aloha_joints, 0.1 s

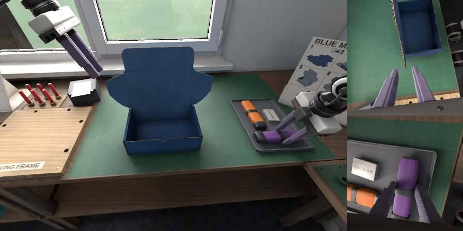R joints 71 77 -75 101 -101 75 -65, 480 -440 790, 24 0 -97, -97 1 -24, 46. L joints 101 21 -74 33 -79 105 -71, 618 200 1000, -1 -36 -93, -100 0 1, 32. Torso joints 256. Base. Head -5 43. Camera 152 -7 1230, 72 -6 -69, -8 -100 0
[1.769, 0.363, -1.300, 0.580, -1.381, 1.828, -1.246, 0.25, 1.238, 1.346, -1.306, 1.758, -1.755, 1.304, -1.139, 0.36, 0.256, 0.000, 0.000, 0.000, -0.081, 0.758]

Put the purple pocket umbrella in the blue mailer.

[1.769, 0.365, -1.300, 0.582, -1.381, 1.828, -1.245, 0.25, 1.243, 1.347, -1.302, 1.760, -1.752, 1.314, -1.139, 0.32, 0.256, 0.000, 0.000, 0.000, -0.082, 0.758]
